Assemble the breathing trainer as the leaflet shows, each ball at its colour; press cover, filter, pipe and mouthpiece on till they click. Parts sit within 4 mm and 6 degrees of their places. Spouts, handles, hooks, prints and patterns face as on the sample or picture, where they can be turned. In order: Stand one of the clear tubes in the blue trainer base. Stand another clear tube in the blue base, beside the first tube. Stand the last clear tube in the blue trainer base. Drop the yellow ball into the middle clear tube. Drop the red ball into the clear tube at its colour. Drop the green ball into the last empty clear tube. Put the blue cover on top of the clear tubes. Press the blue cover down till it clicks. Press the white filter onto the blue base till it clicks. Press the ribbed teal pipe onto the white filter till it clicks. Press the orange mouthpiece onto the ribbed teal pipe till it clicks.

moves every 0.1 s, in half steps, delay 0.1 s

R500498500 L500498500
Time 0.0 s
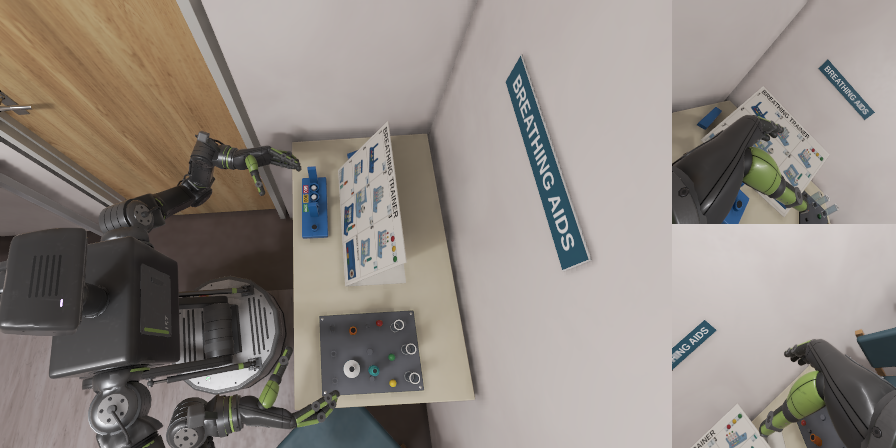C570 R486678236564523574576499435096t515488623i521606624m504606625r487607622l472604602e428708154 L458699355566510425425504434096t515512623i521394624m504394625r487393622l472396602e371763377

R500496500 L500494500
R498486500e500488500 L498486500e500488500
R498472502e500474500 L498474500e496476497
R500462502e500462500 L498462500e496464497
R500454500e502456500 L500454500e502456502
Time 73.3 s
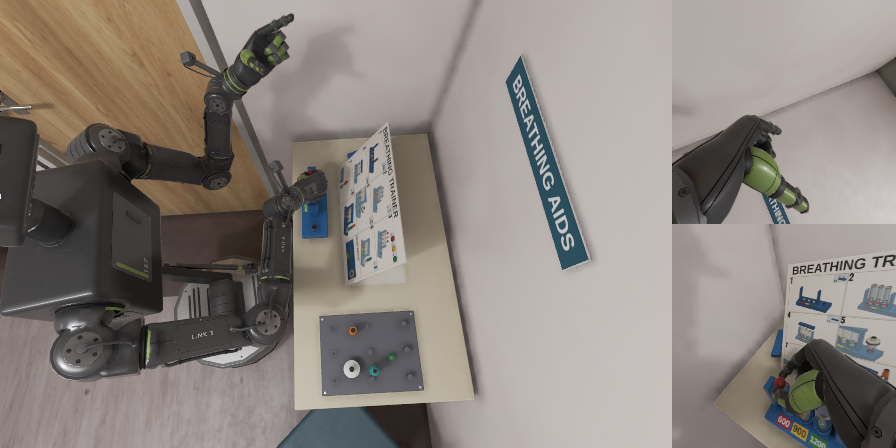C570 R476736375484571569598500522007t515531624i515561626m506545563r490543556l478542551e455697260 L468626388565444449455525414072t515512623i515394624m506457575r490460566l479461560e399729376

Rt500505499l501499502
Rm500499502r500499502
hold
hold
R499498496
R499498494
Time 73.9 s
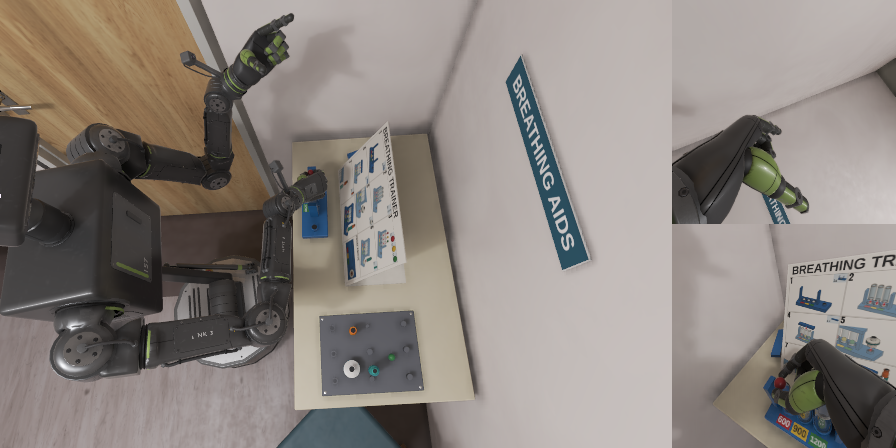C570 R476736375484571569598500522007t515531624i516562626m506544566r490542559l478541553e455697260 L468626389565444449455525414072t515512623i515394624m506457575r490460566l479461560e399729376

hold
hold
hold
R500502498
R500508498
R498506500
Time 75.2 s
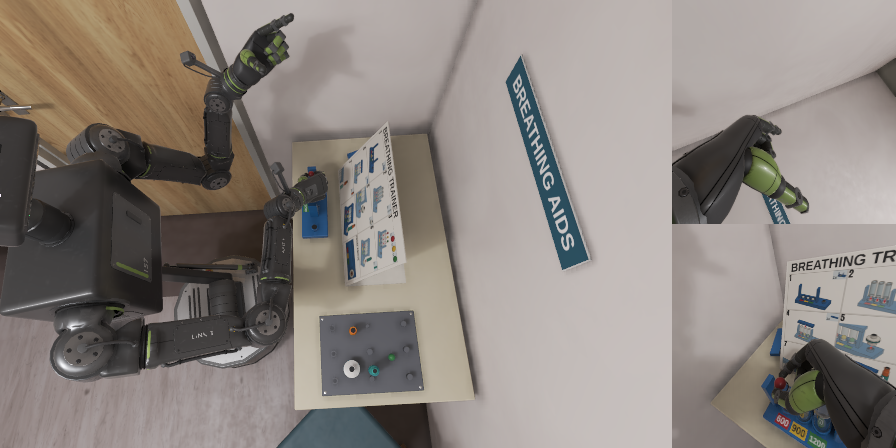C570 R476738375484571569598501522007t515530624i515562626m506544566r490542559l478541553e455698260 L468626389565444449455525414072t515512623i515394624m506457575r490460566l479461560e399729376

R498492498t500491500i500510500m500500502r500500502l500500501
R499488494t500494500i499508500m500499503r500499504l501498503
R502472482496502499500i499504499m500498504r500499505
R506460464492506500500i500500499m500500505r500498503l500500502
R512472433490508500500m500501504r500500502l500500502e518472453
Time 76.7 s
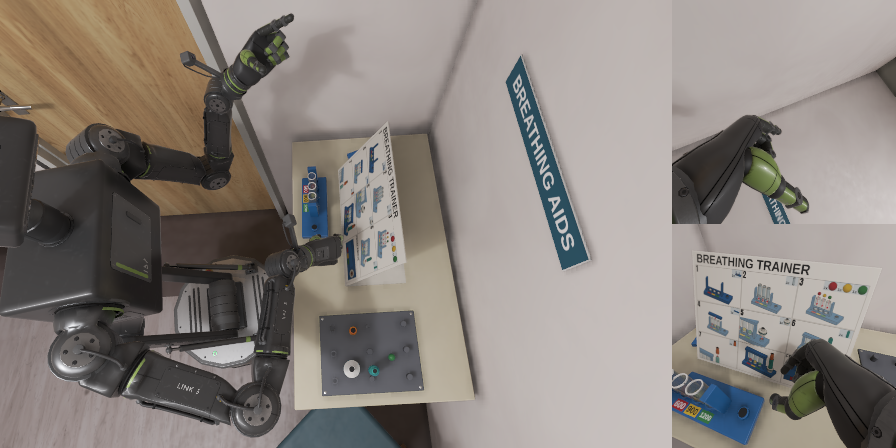C570 R490737320496585552600504502019t515523625i515571625m506543574r490540566l478539559e456687219 L468626388565444449455525414072t515512623i515394624m506457575r490460566l479461560e399729376

R539510402487510501500e480478442
R543510405487510501500e478480448
R545512403488510499500e477484454
R549510406488510499500e480482461
R553510407488510499500e484482470
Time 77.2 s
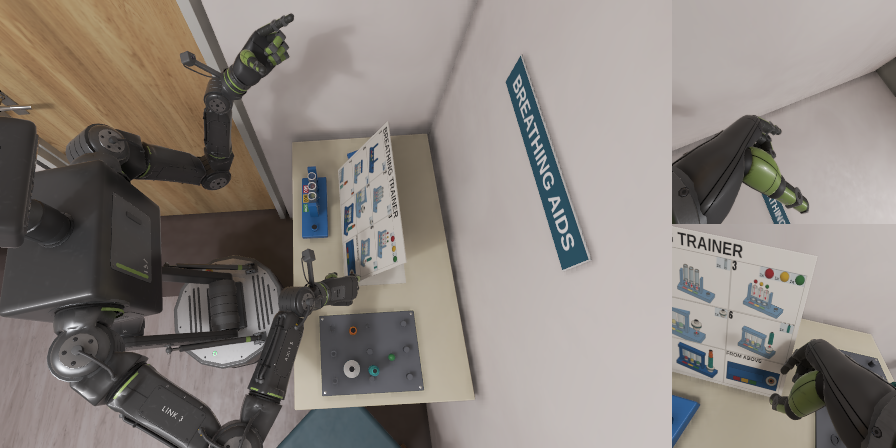C570 R502741292500591542600504492019t515523625i515571625m506543574r490540566l478539559e450682203 L468626388565444449455525414072t515512623i515394624m506457575r490460566l479461560e399729376

R554508409488510499500e485486474
R556508412488510499500e490486481
R558510412488510499500
R558510412488510499500
R558510412488510499500
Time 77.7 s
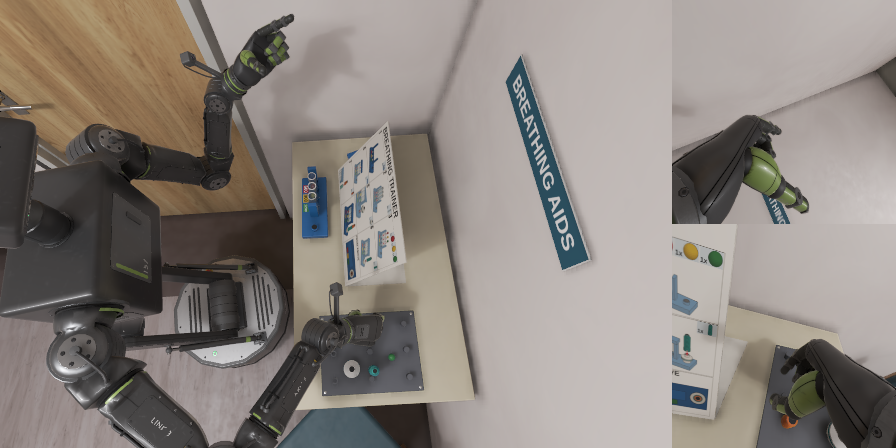C570 R517744266503595531598503482019t515523625i515571625m506543574r490540566l478539559e446677197 L468626388565444449455525414072t515512623i515394624m506457575r490460566l479461560e399729376

R557512414488512499500
R552526421486512499500
R542542435486510499500e516510522
R524550462490508500500
R509544488494506499500
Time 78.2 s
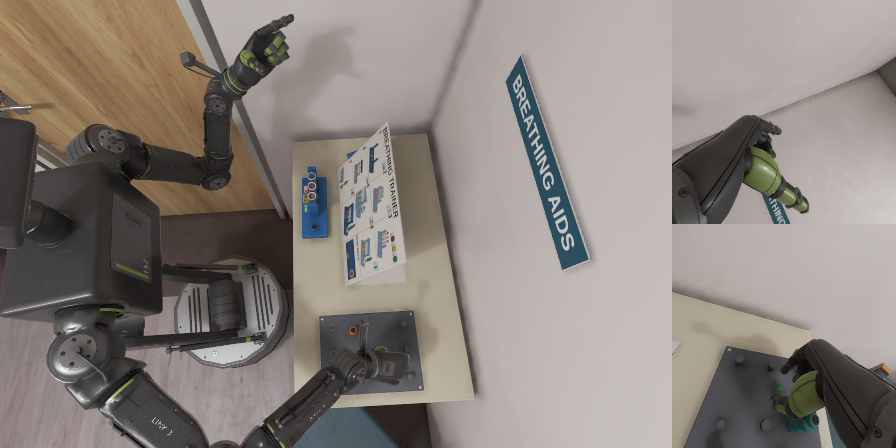C570 R532751243504598519596501473019t515523625i515571625m506543574r490540566l478539559e447678198 L468626388565444449455525414072t515512623i515394624m506457575r490460566l479461560e399729376

R500528500
R498506502
hold
hold
hold
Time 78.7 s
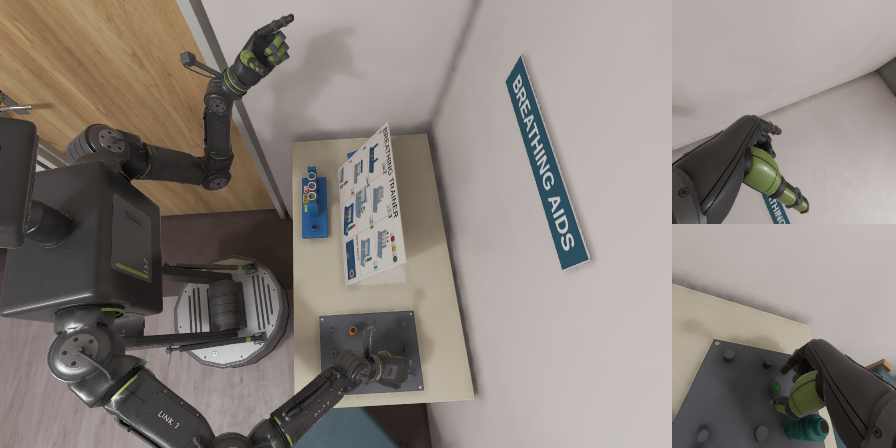C570 R533758241505598517595500470019t515523625i515571625m506543574r490540566l478539559e448681200 L468626388565444449455525414072t515512623i515394624m506457575r490460566l479461560e399729376

hold
hold
R497498503
R497498505
hold
R498496502
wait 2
R498508498t500502500i500499500
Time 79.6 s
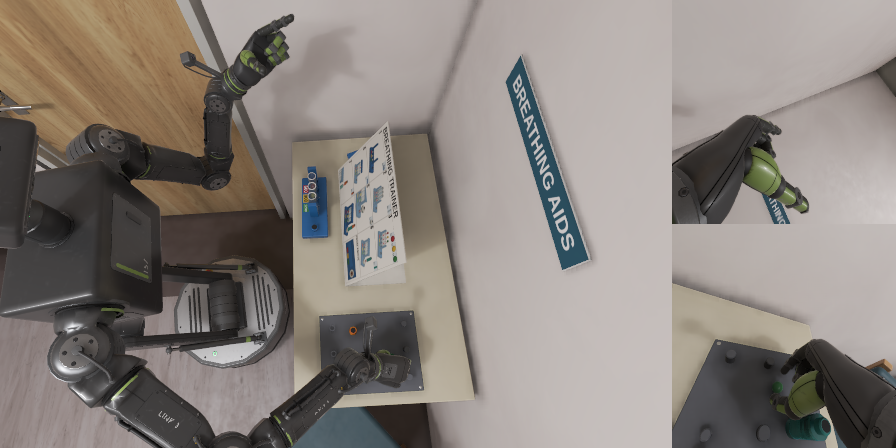C570 R533758242505598517595500470019t515523625i515571625m506543574r490540566l478539559e448681200 L468626388565444449455525414072t515512623i515394624m506457575r490460566l479461560e399729376

R497518495t500507499i500495499m500500499r500500498l501500499
R497522497t500503500i500499500m500500501r500500501l501500500
R498520500t500506499i500495499m500500499r500500499l500500499
Rt500497500i499501500m500501501r500500501l500500501
R498500502
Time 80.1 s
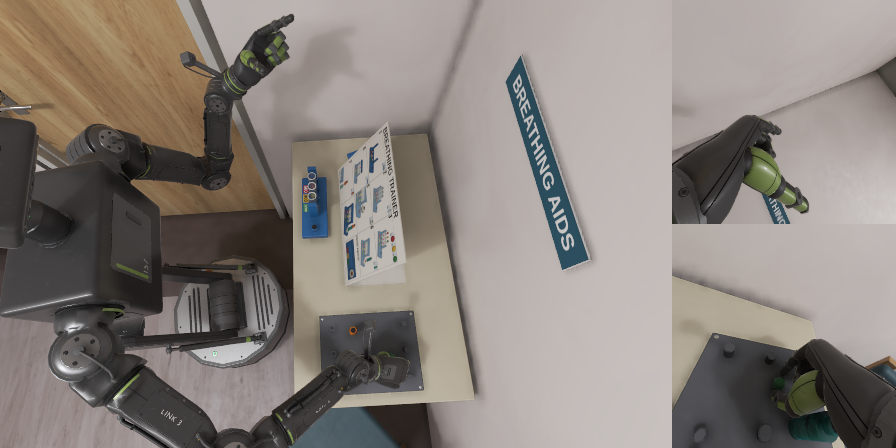C570 R533763241505598516595500470012t515528624i515567625m507543573r490540565l479539559e448684201 L468626388565444449455525414072t515512623i515394624m506457575r490460566l479461560e399729376

Ri500502501
hold
Rt500504500i500496500
Ri500495500
Rt500504500i500495500
Rt500503500i500495500
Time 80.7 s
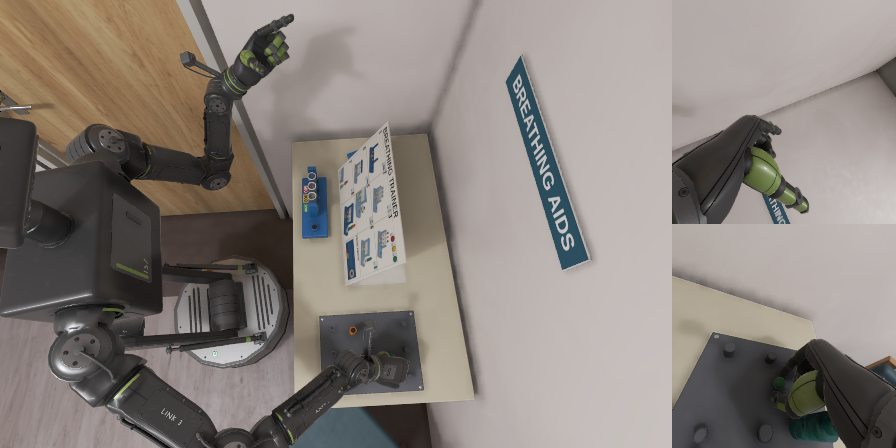C570 R533763241505598517595500470013t515527624i515567625m507544574r490540566l479539560e448684202 L468626388565444449455525414072t515512623i515394624m506457575r490460566l479461560e399729376

Rt500503500i500495500
Rt500503500i500495500
Rt501500500i500498500
Rt501504499i501495498m500500499r500500499l500500499
Rt501509498i502491497m500500497r500500497l500500497
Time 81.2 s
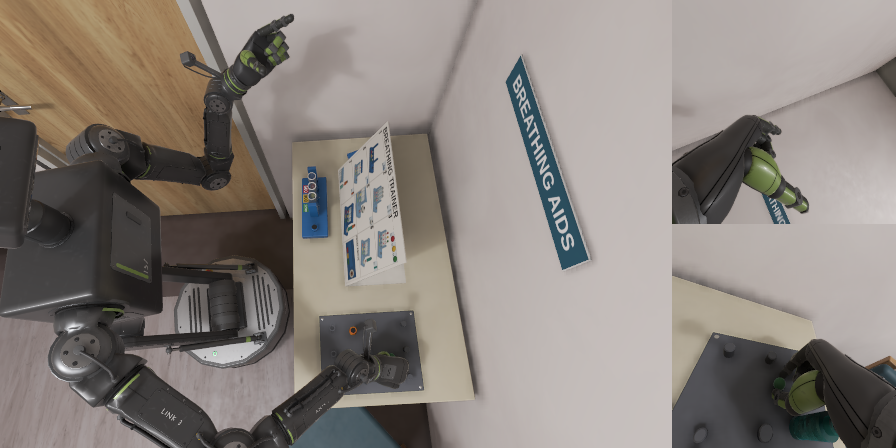C570 R533763241505598517595500470008t515530624i515562626m507544574r490540566l479539560e448684202 L468626388565444449455525414072t515512623i515394624m506457575r490460566l479461560e399729376

Rt501511497i502490497l501500497
R498494502t500511497m500500497r500500497
R498478502502500500500t500512497i501490497m500500497r500500497l501501498
R495456503i501489497m500500497l500500498
R482438517507498497500t501511497m500500497r500500497l500500498
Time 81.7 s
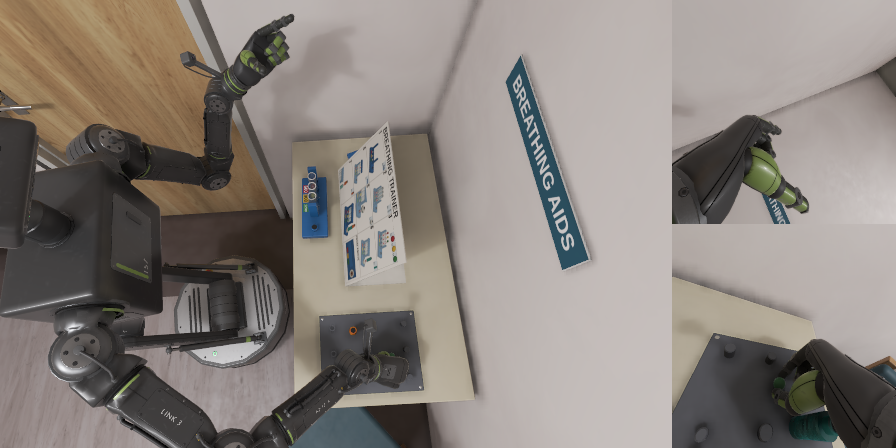C570 R533762241505598517595500470007t515531624i516561625m507544570r490540562l479540556e448683201 L468626388565444449455525414072t515512623i515394624m506457575r490460566l479461560e399729376

R466432536513496497500m500500497r500500497l500500498e489468473
R451448557513496499500e488480479
R439468573513496499500i502489496m500500497r500501498l500501498e492500490
R436482580513496499500e497506497
R436484580513496499500m500500497r500501498l500501498e500508502
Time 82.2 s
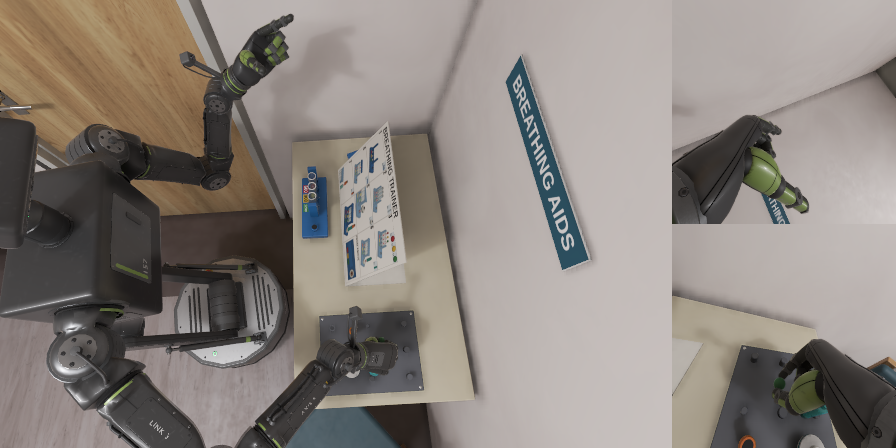C570 R523748253507596527596501473007t515531624i515561626m507544566r490540558l479540553e445678195 L468626388565444449455525414072t515512623i515394624m506457575r490460566l479461560e399729376

R436484580513496499500e503510507
R438484581513496499500e506512511
R440484581513496499500m500501499r499502499l500501499e510516519
R439486583513496499500e513518523
R443486584511496498500e518518530
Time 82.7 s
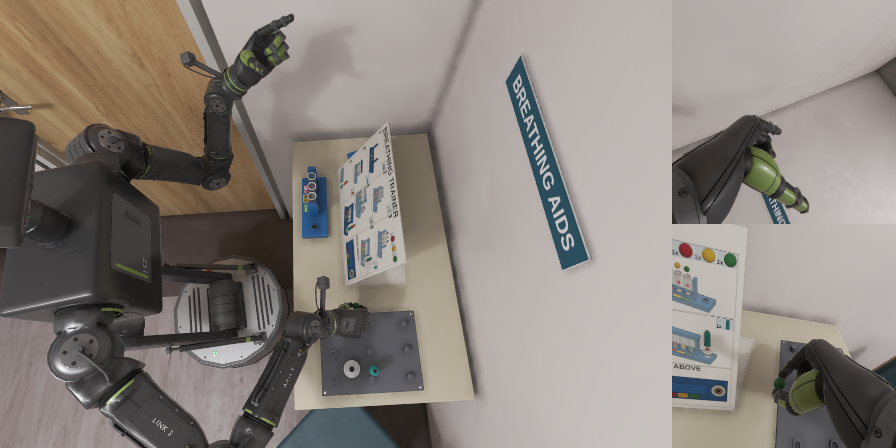C570 R507744276508592538597501476007t515531624i516561625m507545563r490541556l478541551e446681197 L468626388565444449455525414072t515512623i515394624m506457575r490460566l479461560e399729376

R449484587511496498500e520524539
R450484590513496499500e521524543
R452484590513496497500e522524550
R458484591513496497500e523524556
R460486592513496499500e521526564
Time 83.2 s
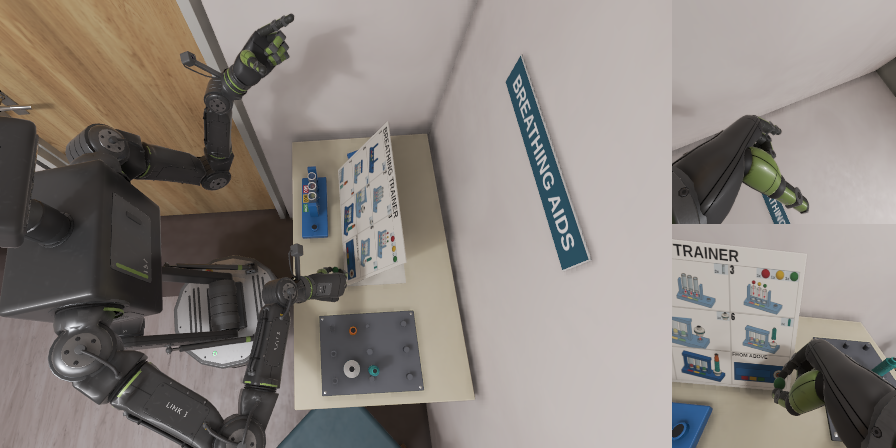C570 R494740301509587549598501479007t515531624i516561625m507545562r490543556l478542551e451687208 L468626388565444449455525414072t515512623i515394624m506457575r490460566l479461560e399729376

R464486592513496499500e520526570
R468484593513496497500e517524573
R470484594513496497500e514522577
R470484594513496497500e509520580
R469484596513496499500e505520581
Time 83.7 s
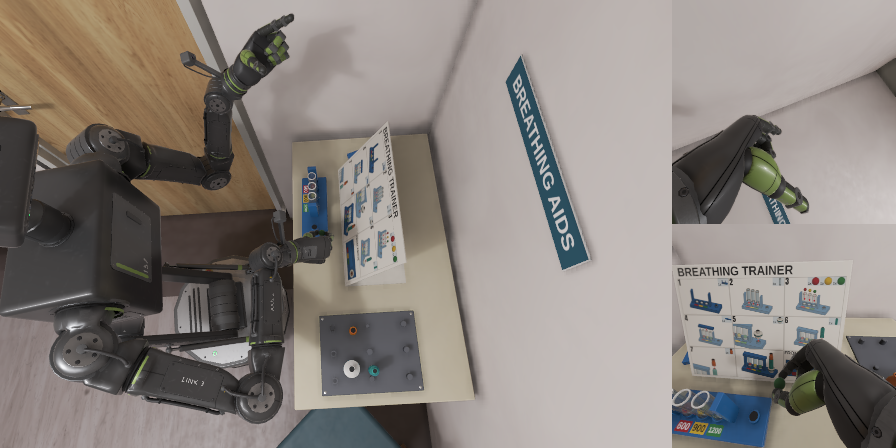C570 R485736328509580560599501483007t515531624i516561625m507545562r490543556l478542551e456694227 L468626388565444449455525414072t515512623i515394624m506457575r490460566l479461560e399729376

R472484594511496498500e501518582
R474490591511498496500e497516581
R476496581511498496500t502511497e493514572
R482508553509498498500
R491518523506498499500
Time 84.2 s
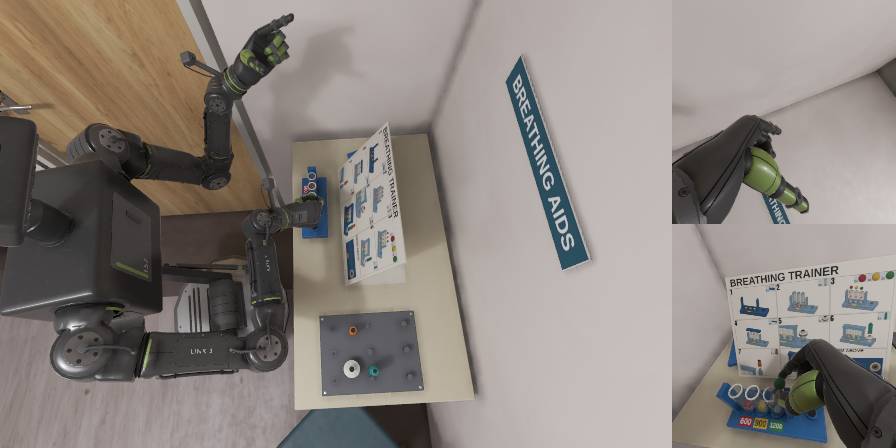C570 R478733354509573568599500486007t515531624i516561625m507545562r490543556l478542551e456699249 L468626389565444449455525414072t515512623i515394624m506457575r490460566l479461560e399729376

R497514503
R498504498
hold
hold
hold
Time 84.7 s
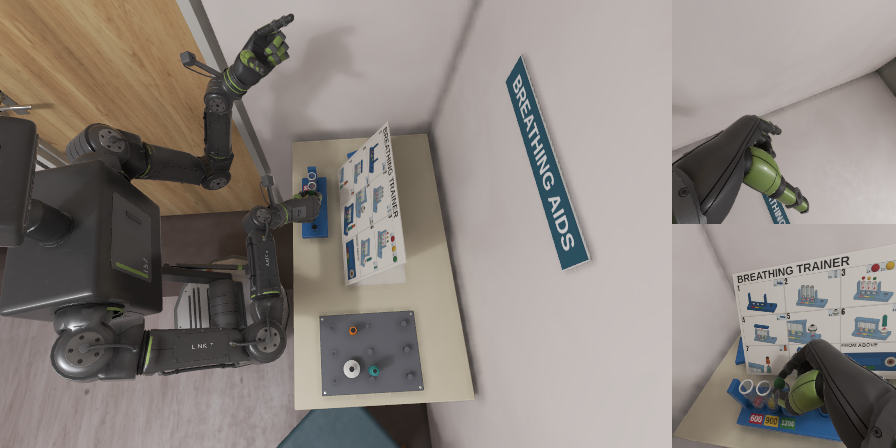C570 R477736358509571570599500487007t516531624i516561625m507545562r490543556l478542551e455701252 L468626388565444449455525414072t515512623i515394624m506457575r490460566l479461560e399729376

hold
hold
R499498494
hold
hold
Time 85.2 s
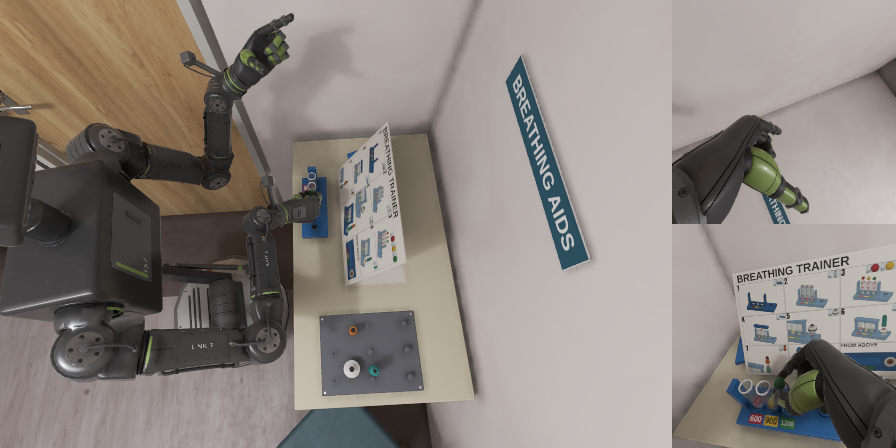C570 R477736357509571570599500487007t516531624i516561625m507545562r490543556l478542551e455701251 L468626389565444449455525414072t515512623i515394624m506457575r490460566l479461560e399729376

hold
R499500496
R501504496
hold
hold
R498498498
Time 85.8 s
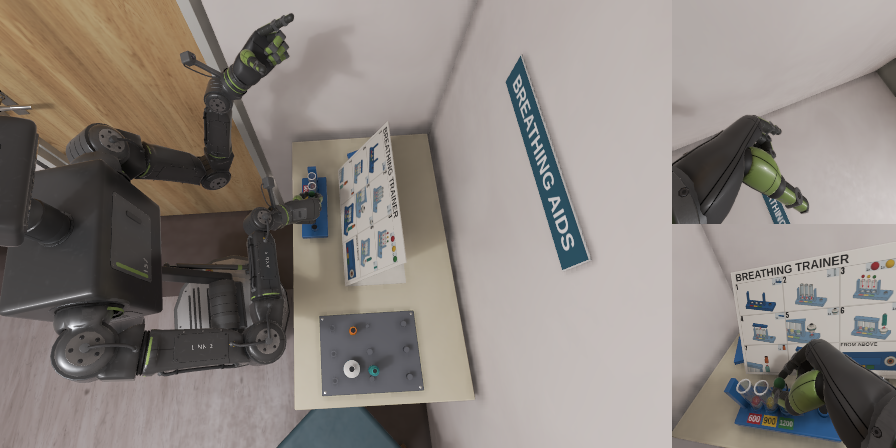C570 R477737357509571570599500487007t516531624i516561625m507545562r490543556l478542551e454702251 L468626389565444449455525414072t515512623i515394624m506457575r490460566l479461560e399729376

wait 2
R498498498t501506499i501495499 L511522504502496509500t500489502i500511502e482504519
R498500498t500501500i500499500 L528546514502492519500e468508524
Rt500498500i500502500 L538566523502490527500t500493501
R498496498t500496500i500504500 L546576526503488531500t500497500i500504500
R498494498t500491500i500510500m500500502r500499502l500499501 L550582525503486533500
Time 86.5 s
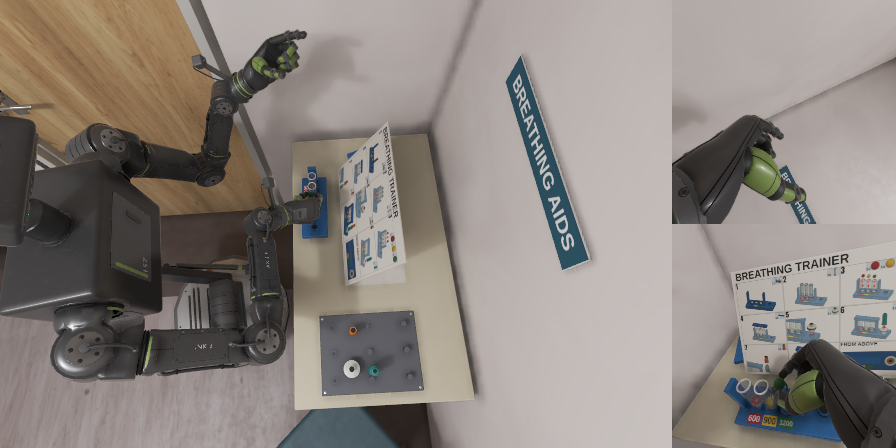C570 R477738357509571570599500487010t515529625i516563626m507545562r490543556l478542551e454702251 L475638393576456453457519412056t515502625i515406626m506457575r490460566l479461560e394730379

R501488496m500498506r501497503l501497503 L550582525503486535500t500497500
R501472484500502500500t500495500m500498507r500498506l500499504 L550582525503486535500i500502500m500500499
R503462468500506500500t500499500m499499508r500499504l501498504 L550582525503486533500t500489501i500512501m500500497r500499498l500499498
R511474439500506500500m499500506r500500503l501499505e511484451 L550580525503488533500t500498500i500503500m500500499r500499500l500499500e506498501
R519492412498506500500r500500502e506486424 L552580525503488535500t500490500i500509500m500500498r500499498l500500499e511494504
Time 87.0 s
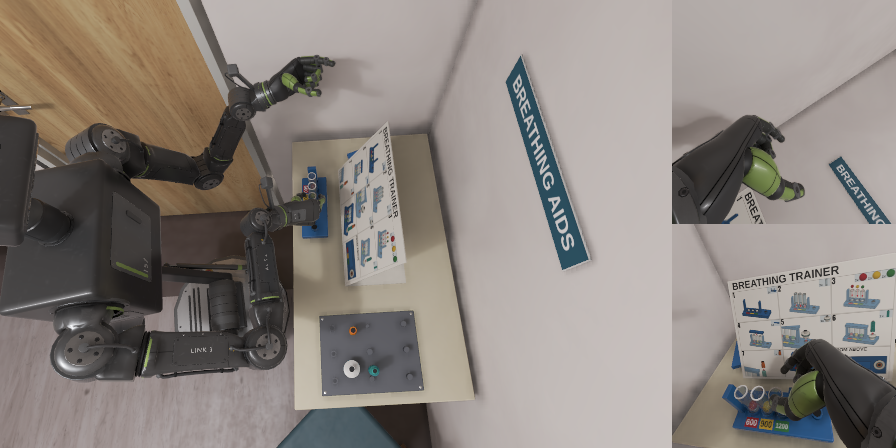C570 R478732352511571570599500485022t515521625i516572626m506543571r490540561l478539555e455700248 L490663401592484463464508407044t515494625i515415626m506457573r490460565l479461559e392732377

R521504400498508502500r500500502l500501503e497492411 L552580525503486535500t500505499i500492499m500500502r500500501l500500501e517492497
R519510400500508502500i499500500m500500501r500500502l500500502e488494412 L550582523505486534500e519492496
R519512400498506500500r500500502e484492411 L546584522505486534500e514488513
R519512402498506500500r500500502e480490412 L544586522503486535500r500500501e515488514
R519512402498508500500e475486415 L540586523503486535500e525488499
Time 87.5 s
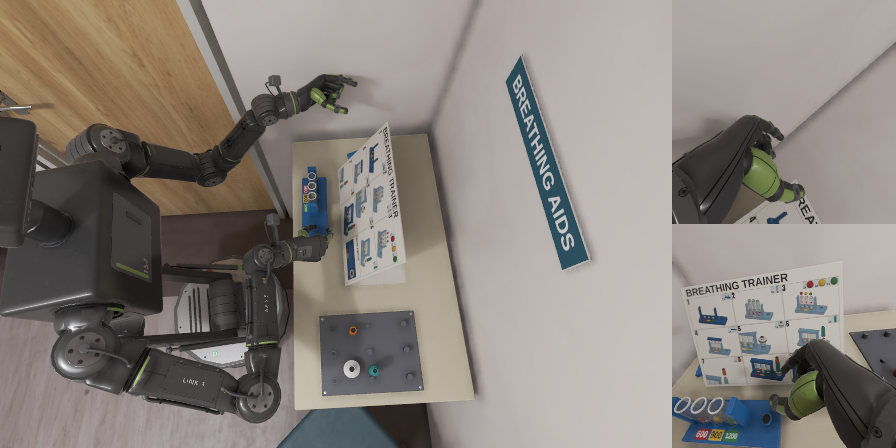C570 R484734325515572567598500478022t515521625i515573626m506543574r490540565l479539559e454697225 L505688409595517475474501403051t515498625i515408625m506457574r490460566l478460559e395730379

R521512402498508500500e471482418 L539588521503486535500e529488490
R521512402500508502500e466480419 L536588514503486533500e524484501
R521512402500508502500e461478422 L530590513503486533500e520482510
R521512402498508500500e458476428 L524584513503488531500e524484503
R519512402498506500500e457472432 L520582510503488531500e530484492
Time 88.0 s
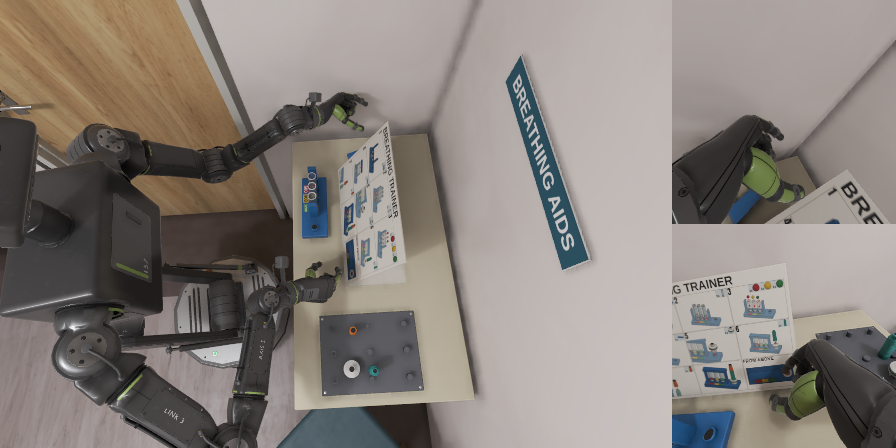C570 R490738298520573565596501470022t515521625i515573626m506543574r490540566l479539560e445692202 L514715415587547487487497401052t515499625i515407625m506457575r490460566l478460559e401726380

R519512404498506502500 L519580506504488529500e529480498
R521512402498508502500 L517580506502488529500e527476506
R521512402498508500500 L513582507502488529500e531476500
R521512402498508500500 L509584504502490529500e533474497
R521510404498508500500 L508582502502490527500e537468498
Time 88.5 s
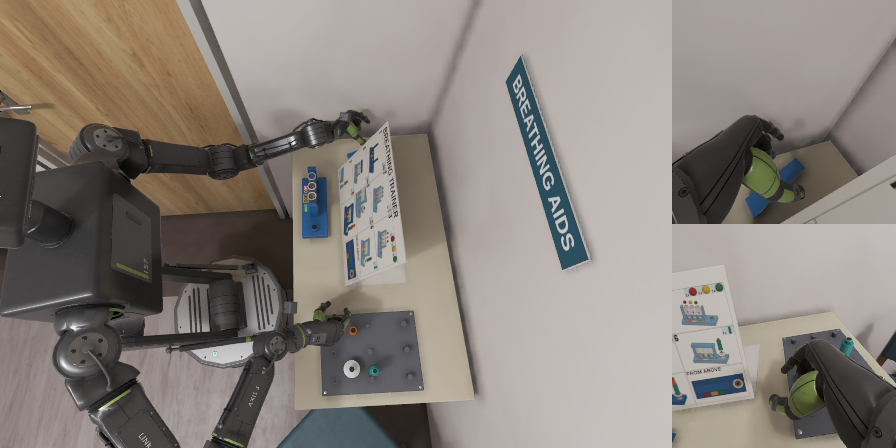C570 R496742270523575562593501464022t515521625i515573626m506543574r490540566l479539560e432684185 L519739417571570498499498400052t515499625i515407625m506457575r490460566l478460559e409721380

R521510402498508500500 L505580503502488527500e541464490
R521512404498508500500 L502568502502492521500
R521512404498508502500 L500550502501496513500
R520514406498506500500 L498526502
R518518416498506500500 L498508502
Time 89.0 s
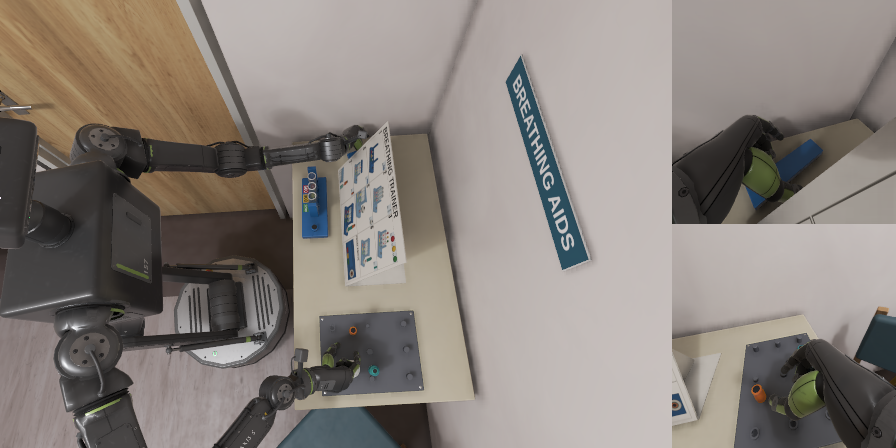C570 R502746243527576559591500458022t515521625i515573626m506543574r490540566l479539560e421677176 L520758417557582504506500400052t515499625i515407625m506457575r490460566l478460559e417714377

R510528445500506500500
R505532477500504500500
R501522496
R498506500498502500500
hold
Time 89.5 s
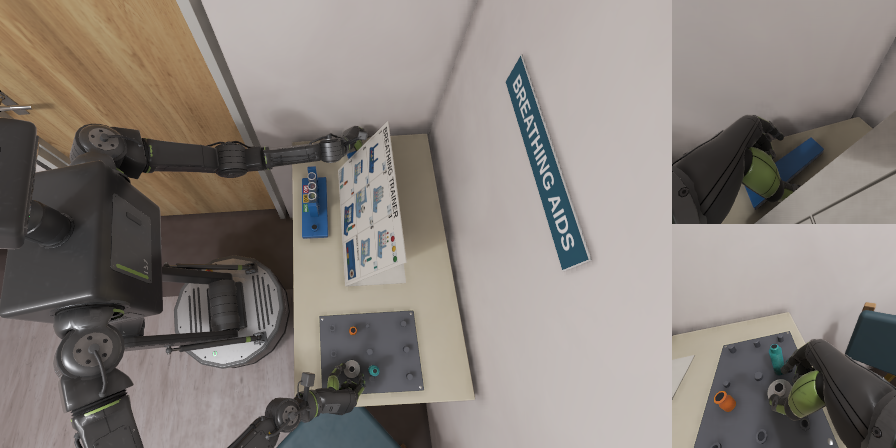C570 R505752232529576558589500455022t515521625i515573626m506543574r490540566l479539560e418677174 L520759418557582504506500400052t515499625i515407625m506457575r490460566l478460559e418714377

hold
hold
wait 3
R497496505 L496496501
R496496507
L495496503
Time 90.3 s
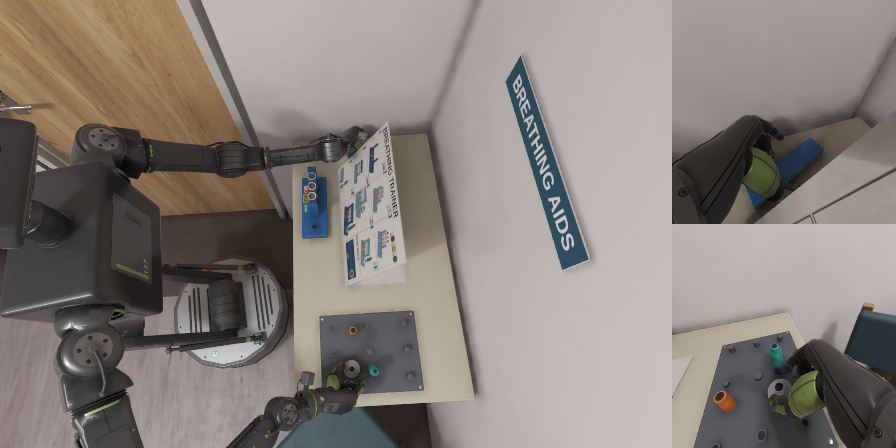C570 R504752233529577557589500454022t515521625i515573626m506543574r490540566l479539560e418677174 L520758417557582503506500400052t515499625i515407625m506457575r490460566l478460559e418714377

hold
hold
L496482501
L495466503
L495474515
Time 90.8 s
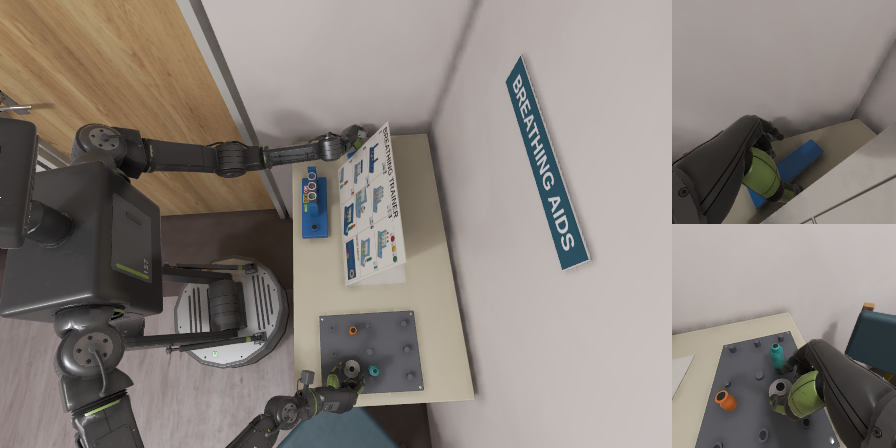C570 R504752233529577557589500454022t515521625i515573626m506543574r490540566l479539560e418678175 L519756418557582503506500400052t515499625i515407625m506457575r490460566l478460559e417714377

R498498502 L493496525
L494514519
L497524505
L498518500
hold
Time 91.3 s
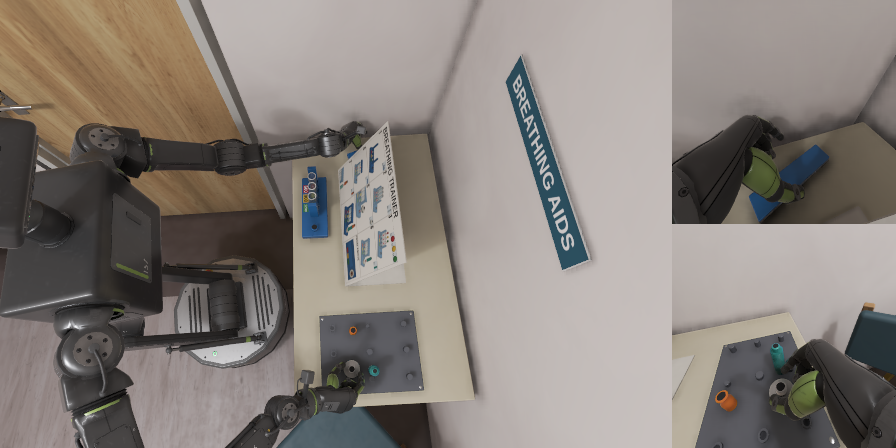C570 R504752233529577557589500454022t515521625i515573626m506543574r490540566l479539560e418678175 L518758421557582503506500400052t515499625i515407625m506457575r490460566l478460559e417714379

hold
hold
L496516499
L495532497
L495534497
L496528501
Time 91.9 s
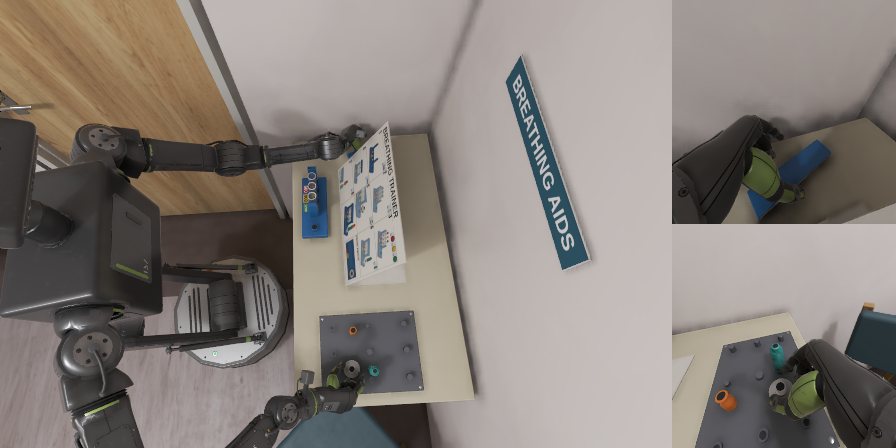C570 R504752233529577557589500454022t515521625i515573626m506543574r490540566l479539560e418678175 L518762420557582503506500400052t515499625i515407625m506457575r490460566l478460559e417714378

L496516501
hold
Lt497499500
Li499501500
Lt497495500i499505500
L497506505
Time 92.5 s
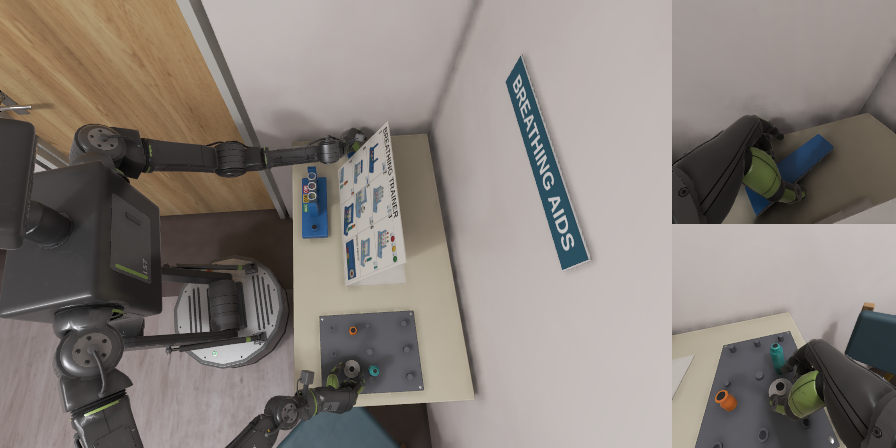C570 R504752233529577557589500454022t515521625i515573626m506543574r490540566l479539560e419678175 L518765420558582503506500400052t517499625i516407625m506457575r490460566l478460559e418714377

L496506507t498495500i500505500
L494508511t498495500i500506500
L493508513t498495500i500506500
L493508513t498495500i500506500
L494508509t497495500i499506500
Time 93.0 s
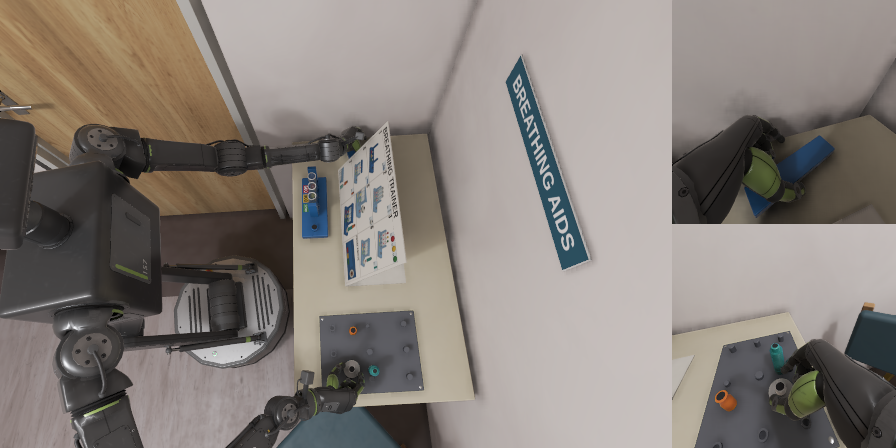C570 R504752233529577557589500454022t515521625i515573626m506543574r490540566l479539560e419678175 L518765422558582504506500400045t517496624i516415625m506457575r490460566l478460559e418713378

L494508507t497494500i499505500
Li499505500
Lt498500500i500505500
hold
Li500505500
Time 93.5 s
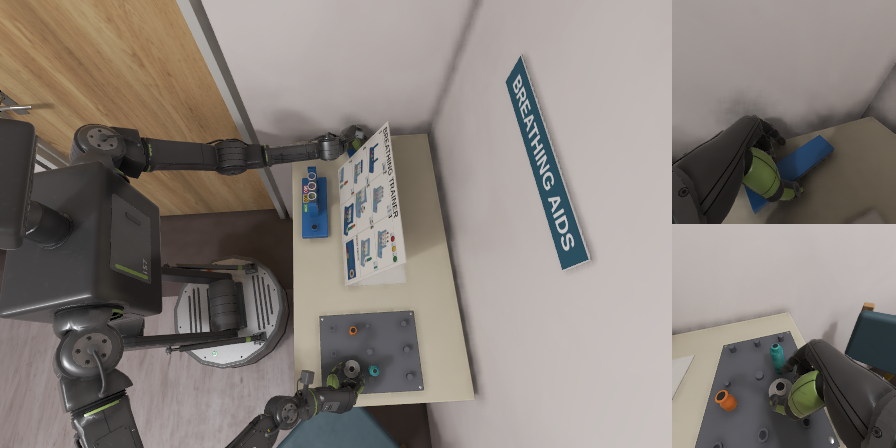C570 R504752233529577557589500454022t515521625i515573626m506543574r490540566l479539560e419678175 L518765423558581504506500400041t517494624i516419625m506457575r490460566l478460559e418712378

Li499505500
L496506499i499501500
L496500499t498492500i500507499m500500499r500500499l501500499
L494496499t499483499i501514498m500500497r500500497l501500498
L494494501t499477498i501520497l501500497
L496494501t500480497i502518496m500500497r500500497
L498494502t500483497i501516496m500500497r500500497l500500498
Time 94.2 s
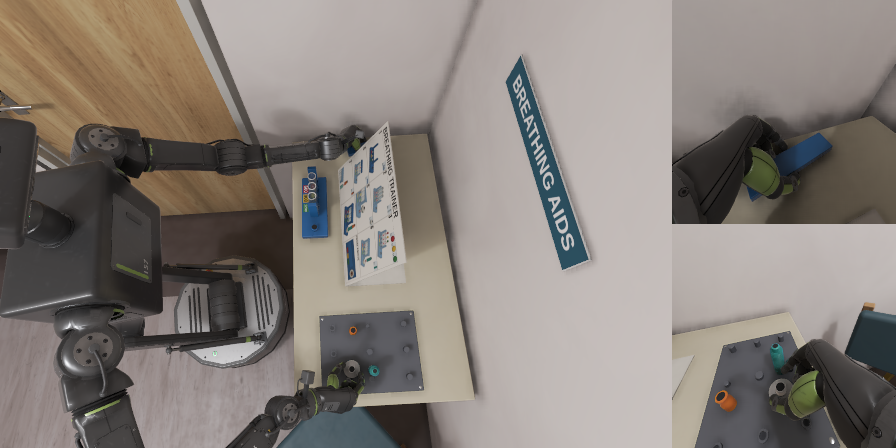C570 R504753233529577557589500454022t515521625i515573626m506543574r490540566l479539560e418678175 L518764423557582504506500400021t516480624i516433624m506457572r490460564l479460557e418713378

Lt501484497m500500497r500500497l500500498
Lt501490498i501510498m500500497r500500497l500500498
Lt501495499i501505499m500500497r500500497l500499498
L498494500m500500497l500499498
L494480499m500500497r500499498l500499498
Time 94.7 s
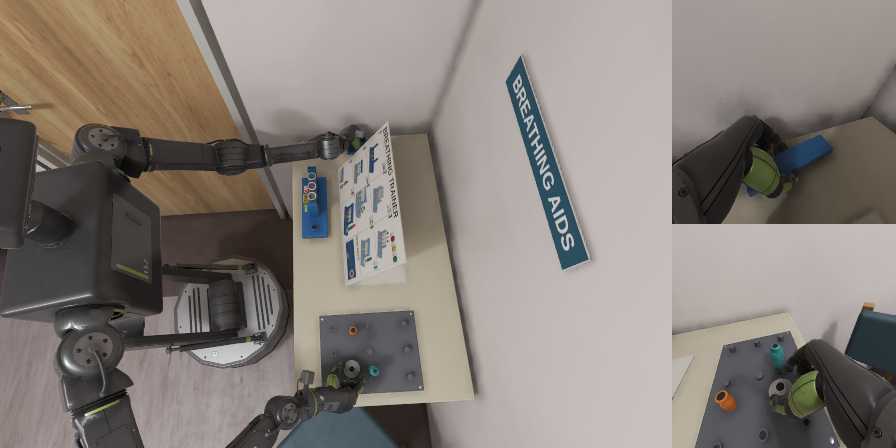C570 R504752233529577557589500454022t515521625i515573626m506543574r490540566l479539560e418678175 L518764423557582504506500400020t515480624i516433624m506456567r490460559l479460554e418713378

L490462500t501492499i500508499m500500497l500499498
L482444498500502500500
L473432494500504500500m500499498r499499499l500499499
L460430494500504500500t501491499i501510498e460524522
L450434493500506500500t501488498i502512497r499499499
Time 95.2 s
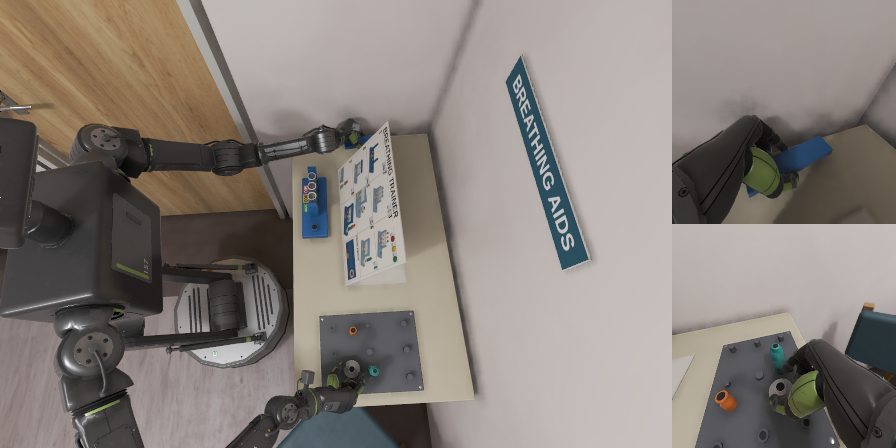C570 R504752233529577557589500454022t515521625i515573626m506543574r490540566l479539560e418678175 L515753422557582503505500400020t515480624i515433625m506456563r490459557l478458552e412717381

L438442493500506500500t501486498i502513496m500499500r500499499
L430450493498506500500t502484497i503515495
L424456494t502482496i503517494r500499499
L424460494500504500500t502480495i503518494
L438470495500504500500e455512519
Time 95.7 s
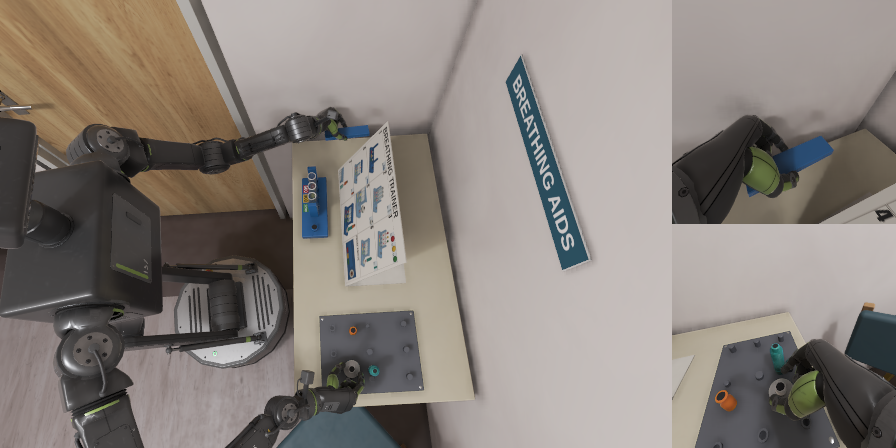C570 R504752233529577557589500454022t515521625i515573626m506543574r490540566l479539560e418678175 L498737420557582500500500400020t515480624i516435625m506455563r490457556l478458551e398725386

L456480497
L475488501500502500500
Lt502484497i502515496
Lt501490499i501510498
Lt501492499i501508498
